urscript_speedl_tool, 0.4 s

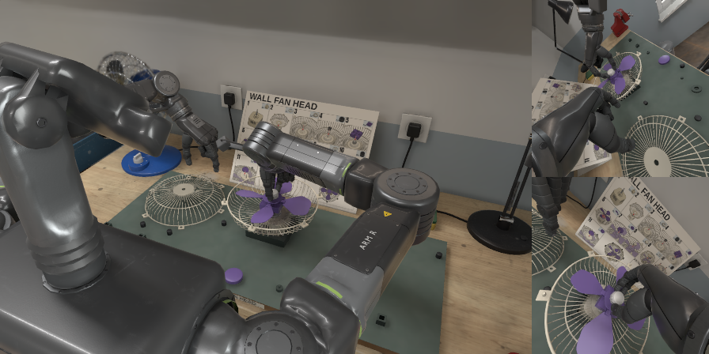R 13 568 791, 0 100 0, 32 0 95, 23, tips 14 28 124, 23 65 125, 7 66 124, -10 43 56, -22 42 51. L -175 542 883, 0 100 -1, -91 1 42, 48, tips 15 -4 125, 14 -89 126, 6 -44 74, -10 -40 66, -22 -39 59. Base. Camera 714, 0 55 83, 100 1 0

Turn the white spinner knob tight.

speedl(in_tool([0.000, -0.001, 0.000, -0.01, 0.00, 1.44]), a=5) # right
rq_move(237) # right
set_thumb([0.003, 0.000, 0.000]) # right
set_index([0.000, 0.000, 0.000]) # right
set_middle([0.000, 0.000, 0.000]) # right
set_ring([0.000, 0.000, 0.000]) # right
set_little([0.000, 0.000, 0.000]) # right
speedl(in_tool([0.000, 0.001, 0.000, 0.00, 0.00, 0.00]), a=5) # left
rq_move(129) # left
set_thumb([0.000, 0.000, 0.000]) # left
set_index([0.000, 0.000, 0.000]) # left
set_middle([0.000, 0.000, 0.000]) # left
set_ring([0.000, 0.000, 0.000]) # left
set_little([0.000, 0.000, 0.000]) # left
set_base([0.000, 0.000, 0.000])
